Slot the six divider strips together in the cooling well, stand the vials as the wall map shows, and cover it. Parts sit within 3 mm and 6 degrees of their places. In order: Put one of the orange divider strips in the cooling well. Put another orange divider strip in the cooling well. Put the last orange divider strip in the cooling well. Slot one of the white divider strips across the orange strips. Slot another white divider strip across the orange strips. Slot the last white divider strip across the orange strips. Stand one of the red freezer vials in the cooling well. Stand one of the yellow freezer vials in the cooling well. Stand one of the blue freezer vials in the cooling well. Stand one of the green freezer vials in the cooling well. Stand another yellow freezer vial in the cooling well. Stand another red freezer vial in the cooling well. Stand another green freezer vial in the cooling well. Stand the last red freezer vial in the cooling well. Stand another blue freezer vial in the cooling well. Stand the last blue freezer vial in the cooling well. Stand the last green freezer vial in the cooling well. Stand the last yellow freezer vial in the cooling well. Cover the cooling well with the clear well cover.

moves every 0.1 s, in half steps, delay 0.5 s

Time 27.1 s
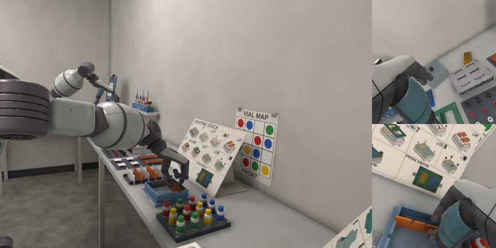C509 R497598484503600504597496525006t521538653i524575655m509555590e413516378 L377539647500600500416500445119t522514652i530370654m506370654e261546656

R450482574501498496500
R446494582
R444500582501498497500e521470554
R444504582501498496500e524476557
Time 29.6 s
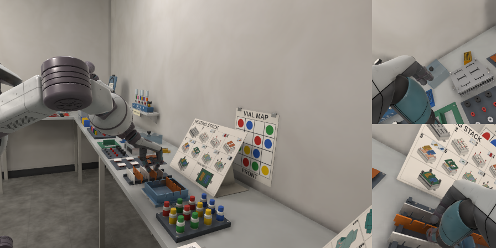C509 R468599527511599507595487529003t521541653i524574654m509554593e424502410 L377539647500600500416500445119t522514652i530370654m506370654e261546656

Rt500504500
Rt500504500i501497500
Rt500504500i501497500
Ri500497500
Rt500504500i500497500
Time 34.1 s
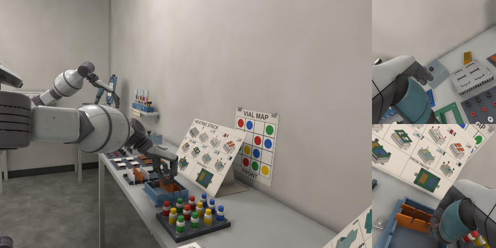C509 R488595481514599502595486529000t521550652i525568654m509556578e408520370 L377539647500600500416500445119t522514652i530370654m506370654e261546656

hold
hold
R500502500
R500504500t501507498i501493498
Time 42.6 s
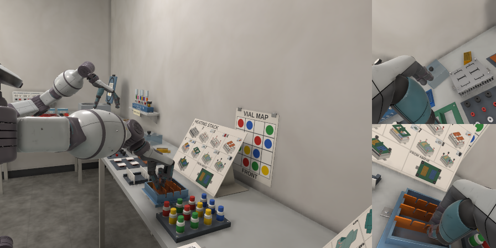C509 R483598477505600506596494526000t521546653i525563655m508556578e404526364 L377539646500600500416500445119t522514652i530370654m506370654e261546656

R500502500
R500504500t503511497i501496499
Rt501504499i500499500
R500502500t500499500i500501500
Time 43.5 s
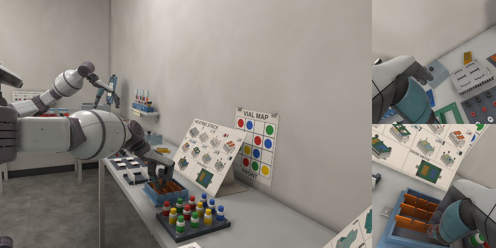C509 R483598477505600506596494526000t521546654i525565655m508556578e404526364 L377539647500600500416500445119t522514652i530370654m506370654e261546656

Rt500493500i498512500m500499507
Rt500496500i499507500m500500508
R500498500t500500501m500500505
R499486503t500502500i500499500
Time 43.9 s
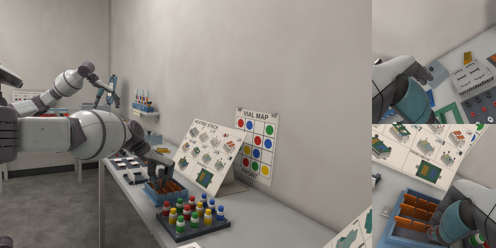C509 R483598477505600506596494526000t521543654i525565655m508556578e404526364 L377539647500600500416500445119t522514652i530370654m506370654e261546656

R500472506t500503500m500500503
R498456520499498498500t500503500
R495448537t500502500m500500503
R490452568501498497500m500500503
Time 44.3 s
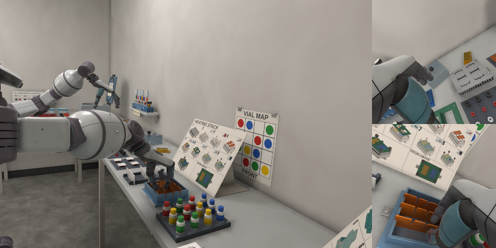C509 R483598477505600506596494526007t521538653i524575655m508555586e404526364 L377539647500600500416500445119t522514652i530370654m506370654e261546656

R485466595501498496500
R484486610m500500502e543424591
R485500614499500496500m500500502e548438600
R486514611501498497500e547452603
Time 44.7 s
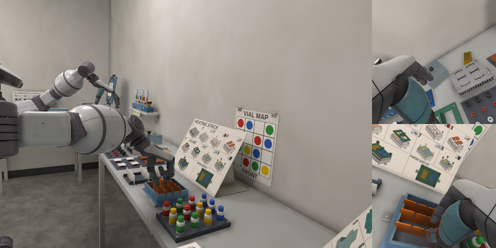C509 R483592479505600506596493527003t521541654i524575655m508555589e404524365 L377539646500600500416500445119t522514652i530370654m506370654e261546656

R485520607501498496500
R485524601
R485524593501498496500
R488524577503498497500
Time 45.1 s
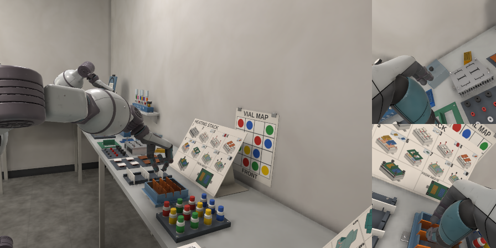C509 R480586498507600506596491528003t521541654i524574655m508555592e410509378 L377539647500600500416500445119t522514652i530370654m506370654e261546656

R491520559
R495514537
R498506521
hold
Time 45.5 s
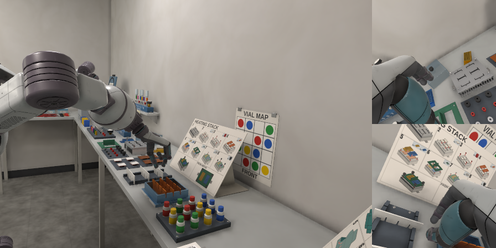C509 R477591522510599506595489529003t521541654i524574655m508555593e421499405 L377539647500600500416500445119t522514652i530370654m506370654e261546656

R501500502
hold
hold
hold
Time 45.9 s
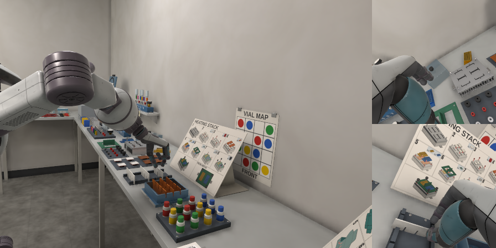C509 R476594531511599507595488529003t521541654i524574655m508555593e424498414 L377539647500600500416500445119t522514652i530370654m506370654e261546656

hold
hold
R498514501499500498500
R498528501
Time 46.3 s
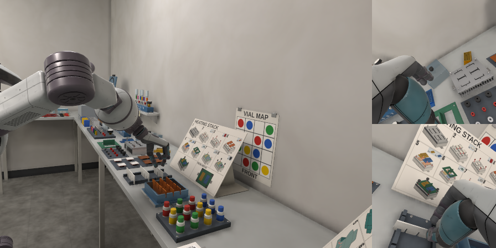C509 R476594531511599507595488529003t521541654i524574655m508555593e424498415 L377539647500600500416500445119t522514652i530370654m506370654e261546656

R500534500
R502524499
R500512500
R498504501
hold
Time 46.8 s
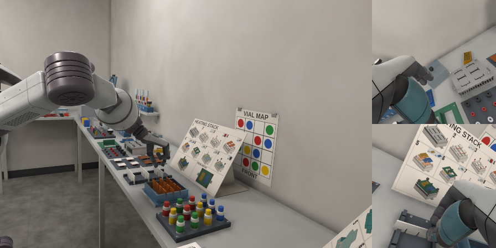C509 R476595531512599507595487529003t521541654i524574655m508555593e425499415 L377539647500600500416500445119t522514652i530370654m506370654e261546656

R500500500t500503500i500497500
Rt500506500i501494500
Ri501493500
Rt500506500i501493500
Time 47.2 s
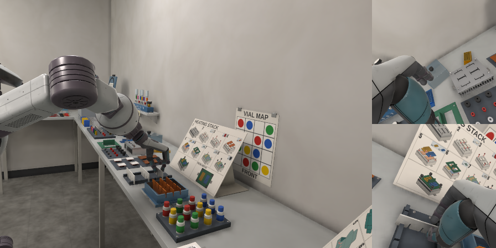C509 R476600531512599507595487529003t521541654i524574655m508555593e426501416 L377539647500600500416500445119t522514652i530370654m506370654e261546656

R500498500t500505500
R500486500t500503499i501495499m500500499
R500474500t501507497i502491497m500500497
R501464496499494498500t501511495i502487495m500499496
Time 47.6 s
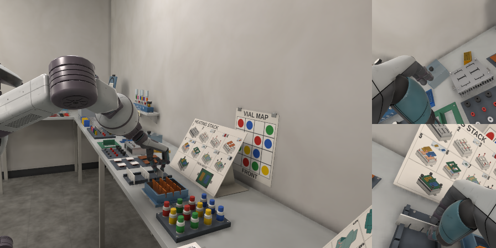C509 R476600531512599507595487529000t521546654i524570656m508555593e426501416 L377539647500600500416500445119t522514652i530370654m506370654e261546656

R503464489499484498500t501512495m500500496
R506468479499472498500t501513496m500500496
R509478470499464498500m500500496
R512484465500460500500m500500496
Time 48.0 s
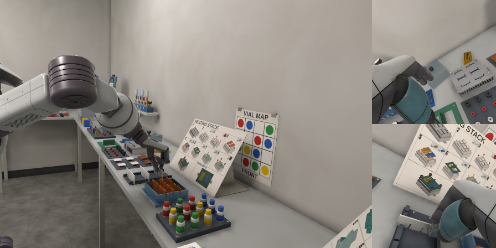C509 R476597531512599507595487529000t521548654i525566656m508555592e425500415 L377539647500600500416500445119t522514652i530370654m506370654e261546656

R512488463500460500500
R512486465499460498500i502488496m500500496
R512488465499460498500
R512488465500460500500m500500496
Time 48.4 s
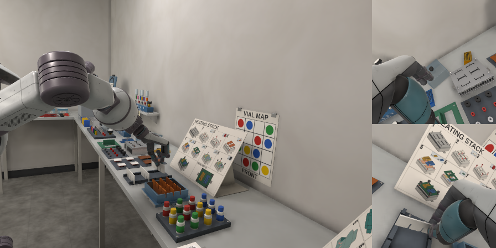C509 R477591528512599508588486545000t521549653i525566655m508554587e422499406 L377539647500600500416500445119t522514652i530370654m506370654e261546656

R512488465502460499500e485530452
R512490465501458497500m500501498e491546450
R512490463499458498500
R512490463499460498500
